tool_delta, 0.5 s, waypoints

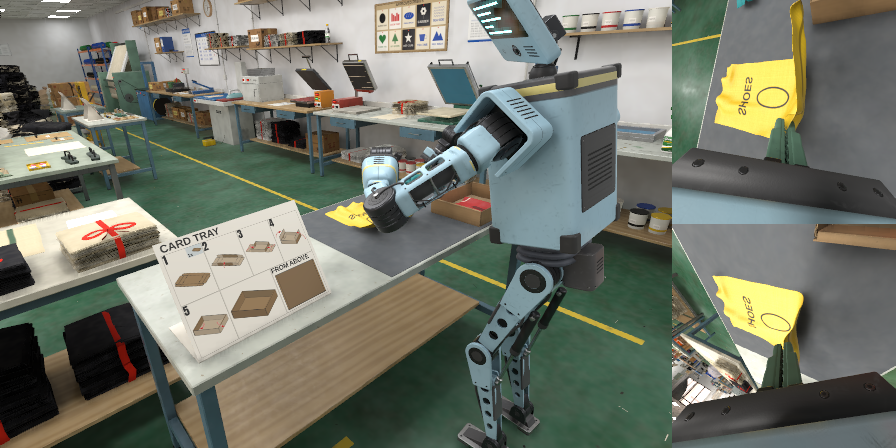R 317 500 1574, -59 81 -1, 70 51 -50, 2. L 156 500 1430, 11 80 58, 53 45 -72, 2. Base. Camera 1474, -2 40 92, 100 5 0

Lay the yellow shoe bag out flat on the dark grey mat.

R481647539462516492498 L495648538466476493498 B500500500
